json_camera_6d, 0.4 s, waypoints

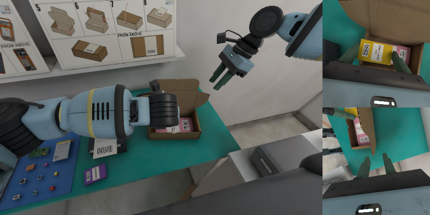R 202 -92 490, -38 64 67, -10 -75 65, 35. L -9 33 502, -6 12 99, 100 1 6, 88. Base. Head -13 49. Camera 504, 0 -66 -75
{"right": {"position": [0.202, -0.092, 0.490], "rotation": [-0.917, -0.181, -0.355, -0.105, -0.749, 0.654], "gripper": 0.035}, "left": {"position": [-0.009, 0.033, 0.502], "rotation": [0.006, -0.993, 0.120, 0.998, 0.013, 0.058], "gripper": 0.088}, "base": [0.000, 0.000, 0.000], "head": [-0.226, 0.850]}

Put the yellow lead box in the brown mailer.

{"right": {"position": [0.203, -0.092, 0.490], "rotation": [-0.918, -0.182, -0.353, -0.101, -0.752, 0.652], "gripper": 0.035}, "left": {"position": [0.061, 0.045, 0.531], "rotation": [-0.023, -1.000, 0.012, 1.000, -0.023, 0.015], "gripper": 0.083}, "base": [0.000, 0.000, 0.000], "head": [-0.226, 0.850]}
